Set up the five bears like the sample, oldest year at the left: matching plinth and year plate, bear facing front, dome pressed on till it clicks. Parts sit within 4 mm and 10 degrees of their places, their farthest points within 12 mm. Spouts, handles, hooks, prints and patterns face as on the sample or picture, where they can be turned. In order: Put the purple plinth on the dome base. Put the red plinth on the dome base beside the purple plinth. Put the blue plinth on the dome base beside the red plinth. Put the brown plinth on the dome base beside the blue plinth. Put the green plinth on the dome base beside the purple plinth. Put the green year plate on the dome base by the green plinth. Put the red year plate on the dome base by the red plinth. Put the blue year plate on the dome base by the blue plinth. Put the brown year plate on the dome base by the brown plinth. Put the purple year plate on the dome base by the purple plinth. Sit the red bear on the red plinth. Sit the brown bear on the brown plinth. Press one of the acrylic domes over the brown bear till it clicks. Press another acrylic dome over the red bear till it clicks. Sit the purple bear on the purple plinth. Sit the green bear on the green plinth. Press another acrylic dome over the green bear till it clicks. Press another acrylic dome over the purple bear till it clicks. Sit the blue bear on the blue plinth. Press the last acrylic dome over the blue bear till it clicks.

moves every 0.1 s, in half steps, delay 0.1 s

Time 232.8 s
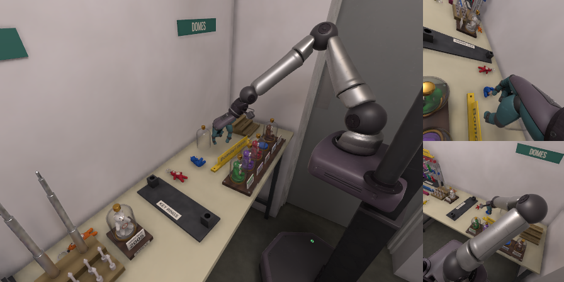C532 R509621450497600506404499473026t515518625i515575626m506544575r490541566l478539559e607514469

R394572521520454508500t500501500i500499500m500500499r500500501l501500500e430646557
R396574521518456509500i500502500m500500501
R400576520516456511500m500500501r500500501l500500501
R408574518516460511500
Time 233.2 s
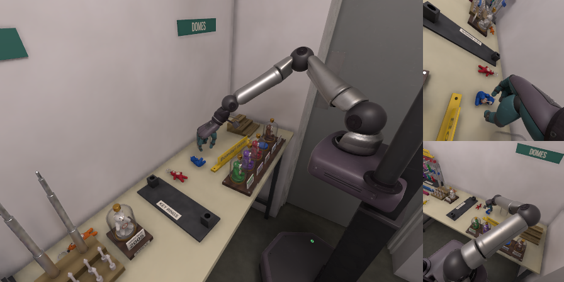C532 R491632454491599515414500450023t515520624i515573626m506544574r490540566l479539559e595536479

R428562516512468510500
R449548510509476506500
R473528507
R488514502503494504500
